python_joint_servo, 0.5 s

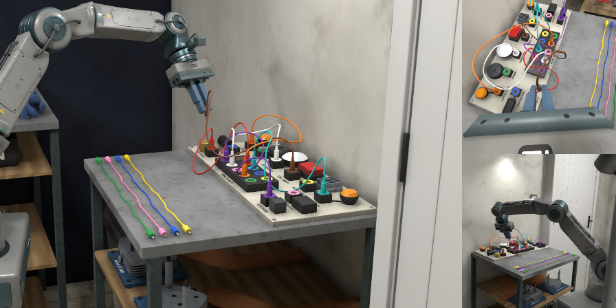R joints -53 38 -28 64 -19 79 90, 607 269 146, 32 -48 -82, -82 -57 1, 10. Torso joints 372. Base. Camera 314 -1588 606, 18 94 -29, 98 -19 2
arm.servo_j([-0.927, 0.671, -0.483, 1.124, -0.323, 1.383, 1.566])
arm.gripper.move(0.010)
torso.move(0.372)
base.move(0.000, 0.000, 0.000)

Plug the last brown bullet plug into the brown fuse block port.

arm.servo_j([-0.778, 0.840, -0.486, 1.045, -0.287, 1.287, 1.568])
arm.gripper.move(0.000)
base.move(0.000, 0.000, -0.001)
